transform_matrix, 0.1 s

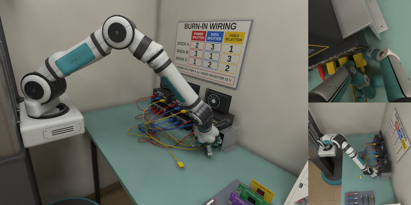R 673 -339 830, 58 13 -80, -79 -13 -59, 39, tips 0 28 100, 19 -3 146, 16 22 108, -16 22 108, -18 -4 147. Base. Camera 16 -758 1305, 56 75 -36, 81 -58 6
matrix: 0.181 -0.793 0.581 0.673 -0.983 -0.130 0.130 -0.339 -0.028 -0.595 -0.803 0.830; gripper: 0.039; thumb: 0.000 0.028 0.100; index: 0.019 -0.003 0.146; middle: 0.016 0.022 0.108; ring: -0.016 0.022 0.108; little: -0.018 -0.004 0.147
base: 0.000 0.000 0.000

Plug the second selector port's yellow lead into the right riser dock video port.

matrix: 0.129 -0.817 0.562 0.665 -0.991 -0.092 0.093 -0.339 -0.024 -0.569 -0.822 0.831; gripper: 0.038; index: 0.018 -0.004 0.146; little: -0.019 -0.006 0.146
